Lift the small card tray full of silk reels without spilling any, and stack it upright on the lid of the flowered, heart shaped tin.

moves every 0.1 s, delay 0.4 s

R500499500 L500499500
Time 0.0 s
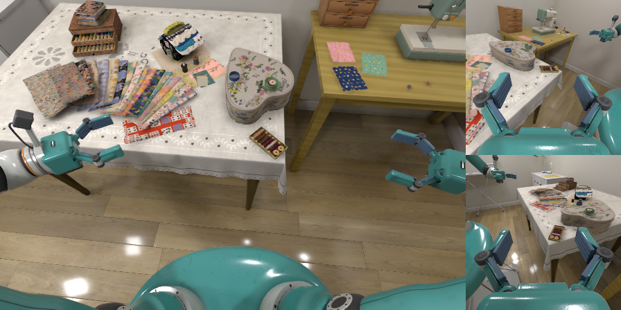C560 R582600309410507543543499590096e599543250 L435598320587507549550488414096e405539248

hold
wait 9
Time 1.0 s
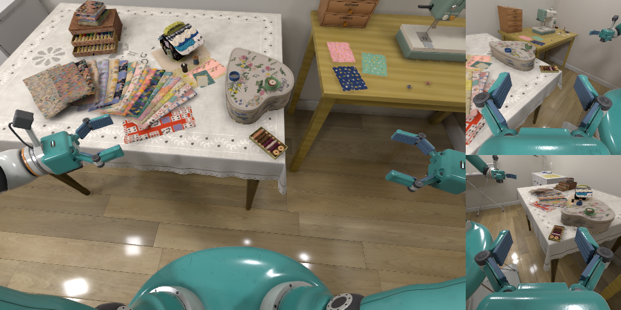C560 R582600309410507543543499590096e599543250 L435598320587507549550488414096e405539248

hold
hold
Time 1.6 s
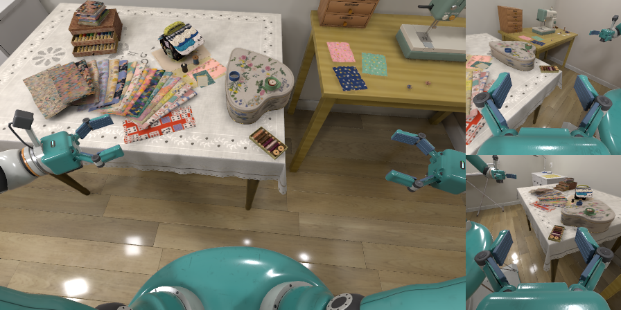C560 R582600309410507543543499590096e599543250 L435598320587507549550488414096e405539248

hold
hold
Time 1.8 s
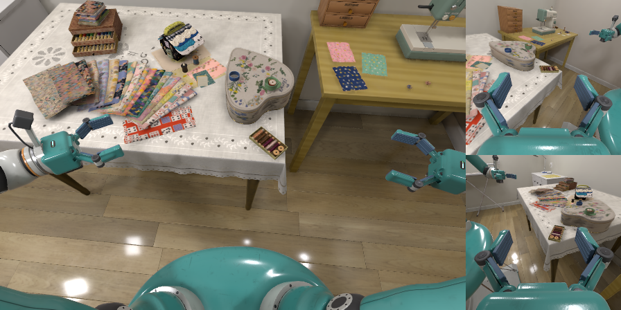C560 R582600309410507543543499590096e599543250 L435598320587507549550488414096e405539248

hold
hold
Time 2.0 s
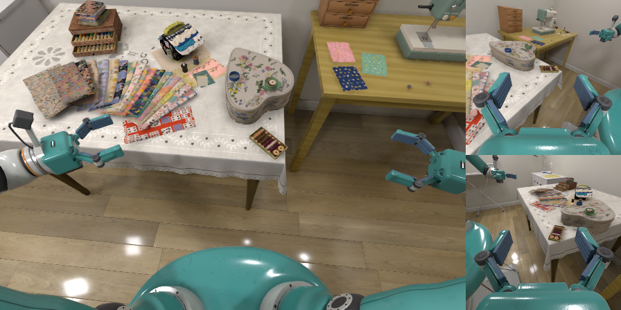C560 R582600309410507543543499590096e599543250 L435598320587507549550488414096e405539248

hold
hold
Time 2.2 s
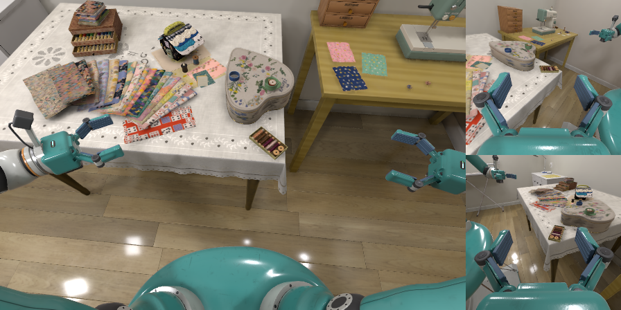C560 R582600309410507543543499590096e599543250 L435598320587507549550488414096e405539248

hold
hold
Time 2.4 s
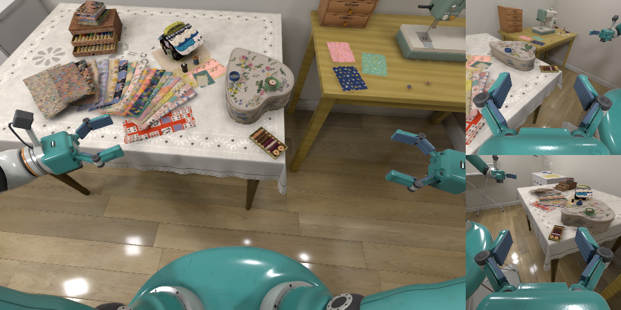C560 R582600309410507543543499590096e599543250 L435598320587507549550488414096e405539248

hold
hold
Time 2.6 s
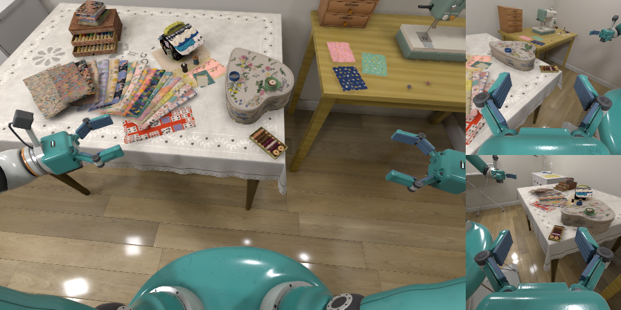C560 R582600309410507543543499590096e599543250 L435598320587507549550488414096e405539248

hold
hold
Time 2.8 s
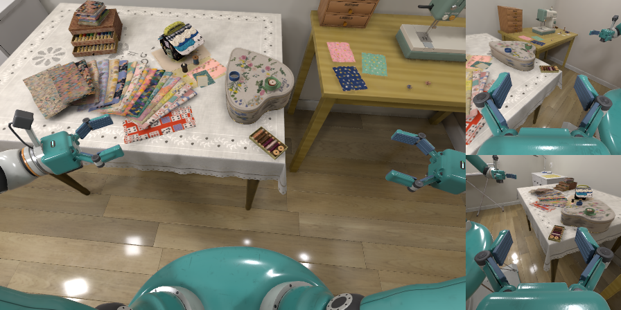C560 R582600309410507543543499590096e599543250 L435598320587507549550488414096e405539248

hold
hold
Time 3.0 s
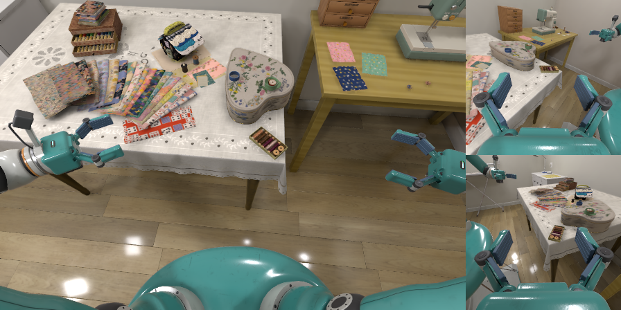C560 R582600309410507543543499590096e599543250 L435598320587507549550488414096e405539248

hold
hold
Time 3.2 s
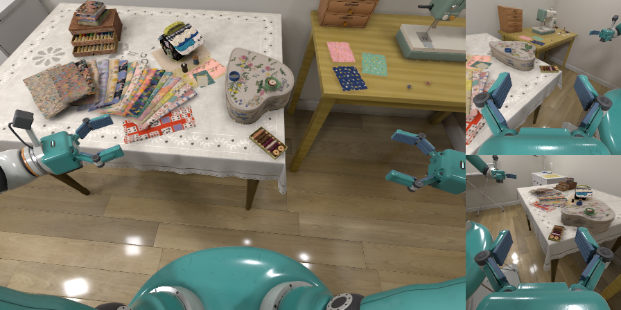C560 R582600309410507543543499590096e599543250 L435598320587507549550488414096e405539248

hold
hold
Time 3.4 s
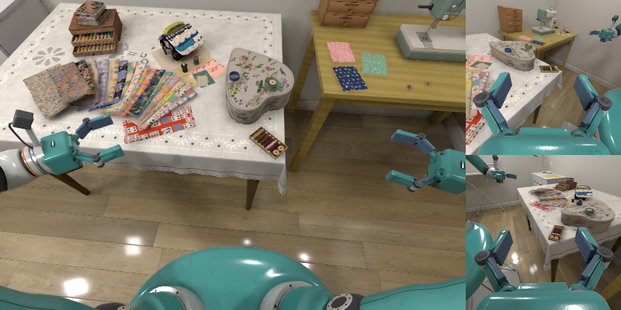C560 R582600309410507543543499590096e599543250 L435598320587507549550488414096e405539248

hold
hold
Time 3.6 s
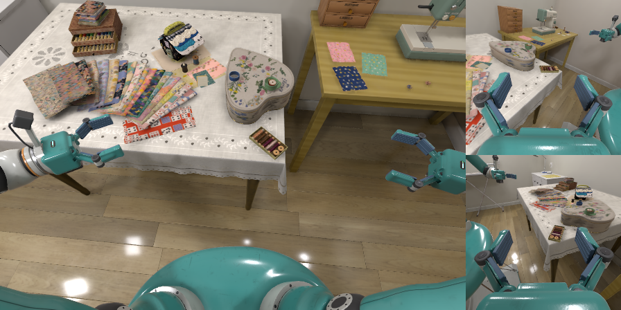C560 R582600309410507543543499590096e599543250 L435598320587507549550488414096e405539248

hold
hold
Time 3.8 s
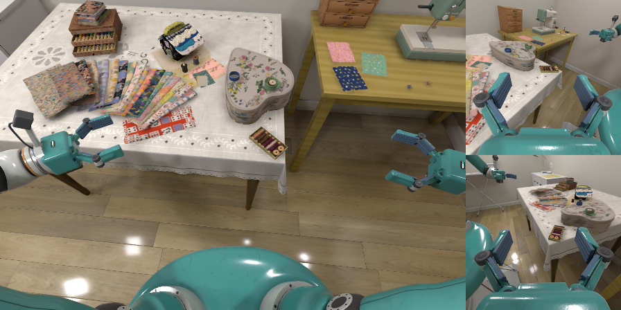C560 R582600309410507543543499590096e599543250 L435598320587507549550488414096e405539248

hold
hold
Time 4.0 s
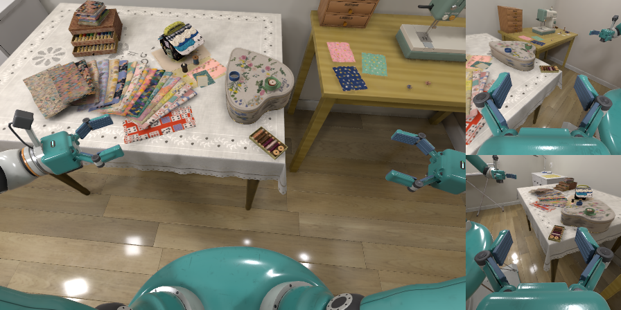C560 R582600309410507543543499590096e599543250 L435598320587507549550488414096e405539248

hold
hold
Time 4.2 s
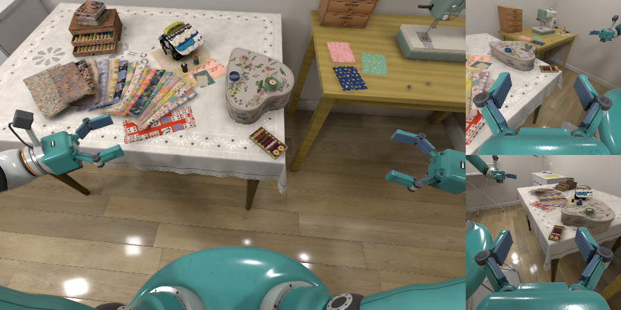C560 R582600309410507543543499590096e599543250 L435598320587507549550488414096e405539248

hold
R494502504499501499500
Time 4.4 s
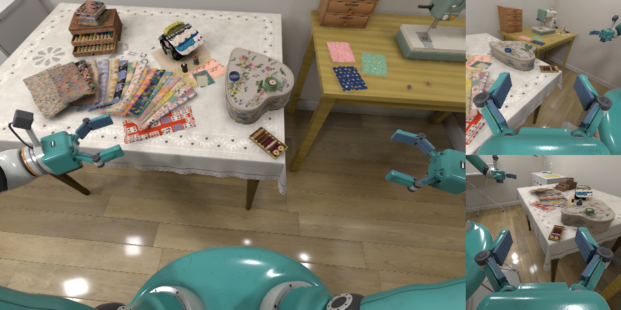C560 R582600309410507543543499590096e599543250 L435598320587507549550488414096e405539248

R487506509498502497500
R477511517496503495500
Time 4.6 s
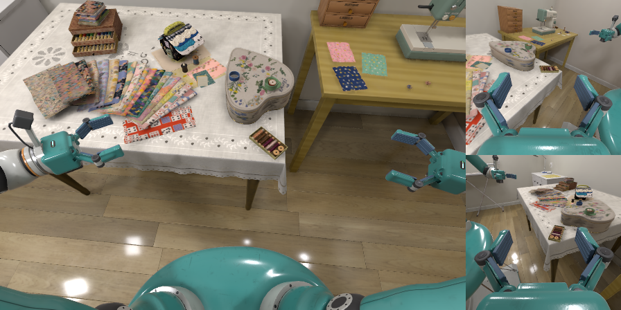C560 R582600309410507543543499590096e599543250 L435598320587507549550488414096e405539248

R470517523495505492500
R467521526493506490500
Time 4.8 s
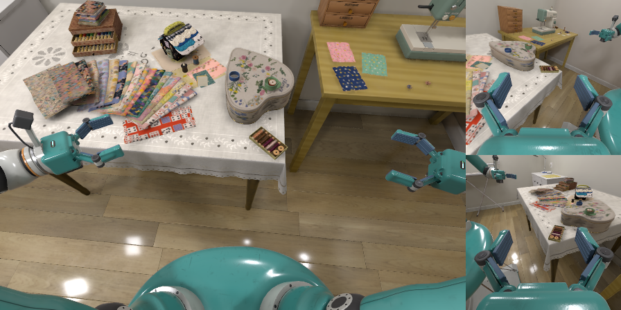C560 R581600309410508543543500590096e599543250 L436598320587507549550488414096e405539248

R467522526491507488500
R469521525491508488500
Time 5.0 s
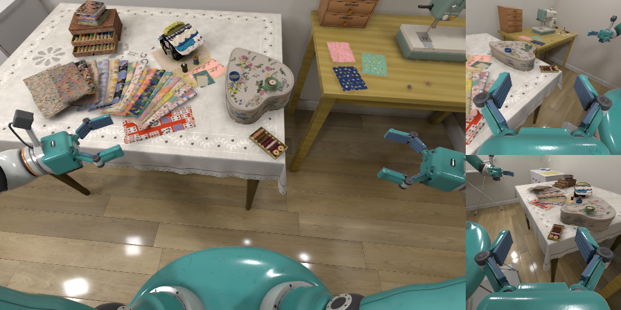C560 R577603313411512545545501589096e597542251 L435598320587507549550488414096e405539248

R471521523491509488500
R472521523491509487500
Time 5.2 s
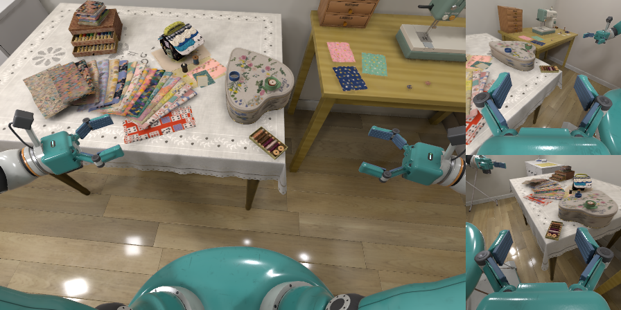C560 R570608318414520547549501587096e594541252 L435598320587507549550488414096e405539248

R472521523491508487500
R472522522491508488500
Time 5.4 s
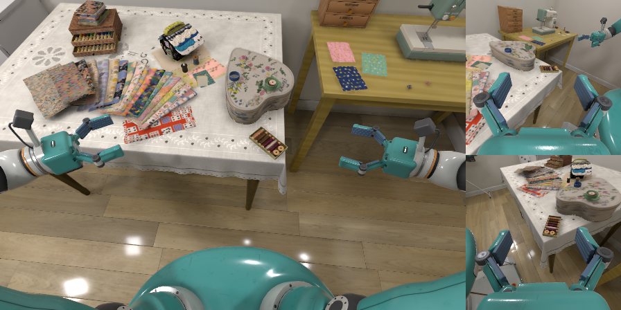C560 R563612324419530550553503585096e591539253 L435598320587507549550488414096e405539248

R471524523491508488500
R469526525491508488500
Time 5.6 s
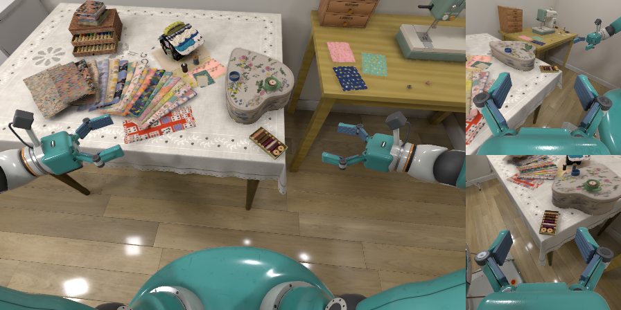C560 R557617329425541552559503581096e589538254 L436598320587507549550488414096e405539248

R468527527492508488500
R469527527494507490500
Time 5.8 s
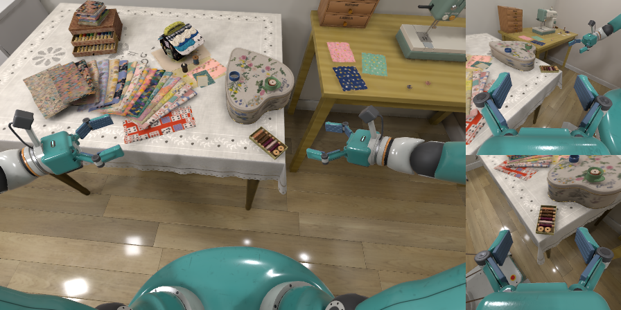C560 R551622334432551553563503578096e586537256 L435598320587507550550488414096e405539248

R471525524495505493500
R478519519
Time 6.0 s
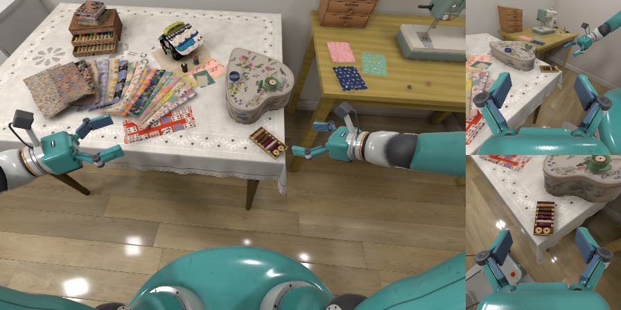C560 R544628339440560553567502574096e583538262 L435598320587507550550488414096e405539248

R485513513
R493506507
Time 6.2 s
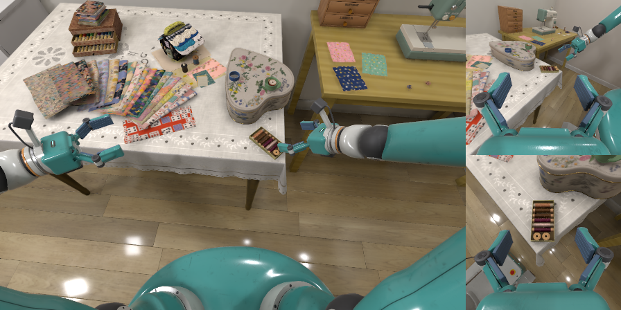C560 R537634345447567553571501570096e580540269 L435598320587507550550488414096e405539248

hold
hold
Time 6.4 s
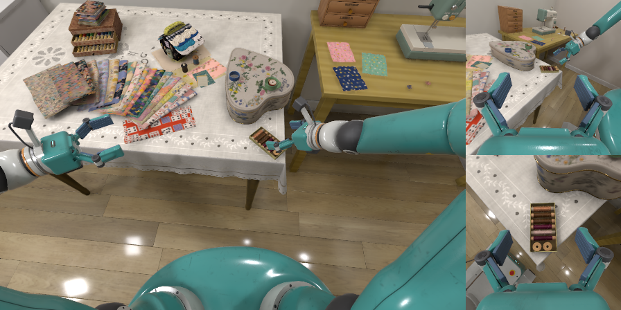C560 R532639349450570552572501569096e577542275 L435598320587507550550488414096e405539248

hold
hold
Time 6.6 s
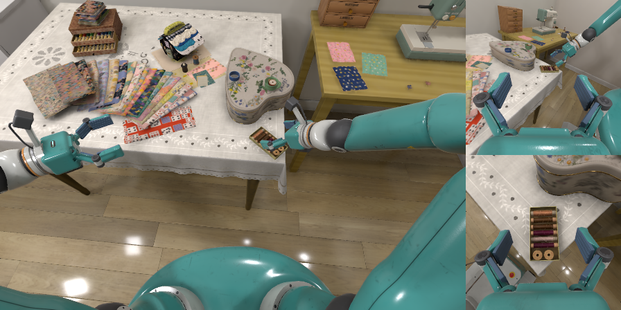C560 R530641350450570552573500569096e576544278 L436598320587507549550488414096e405539248

R500498500500500499500
hold
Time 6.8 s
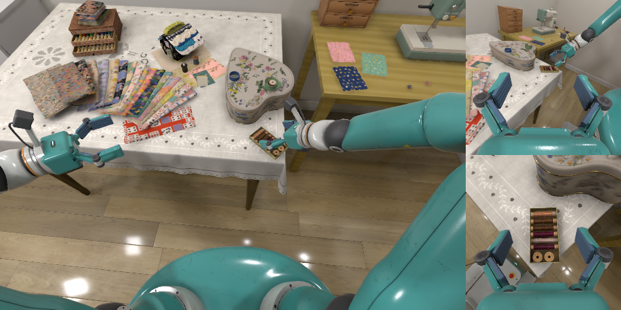C560 R530641350450569552573500569096e576544278 L435598320587507549550488414096e405539248

R500498500500500500500
R500500500500500500485
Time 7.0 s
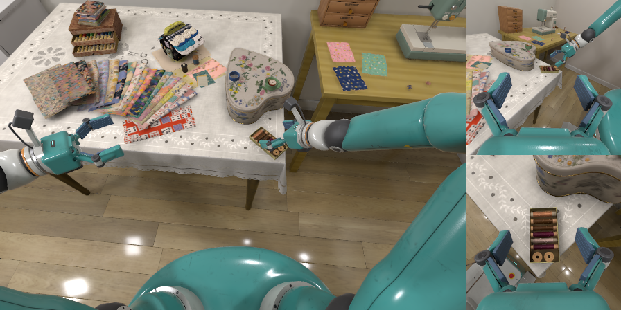C560 R530641351450569552573500569096e576544278 L435598320587507549550488414096e405539248

R499504501
R497509503
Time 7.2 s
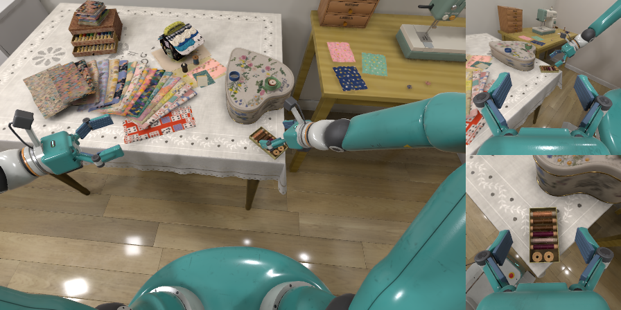C560 R530640351451570552573500569096e576544278 L435598320587507549550488414096e405539248

R495516504
R495520504
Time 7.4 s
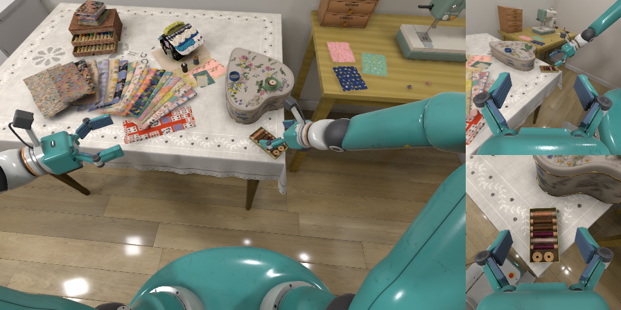C560 R530640351451570552573500569096e576544278 L436598320587507549550488414096e405539248

R497519503
R499514502
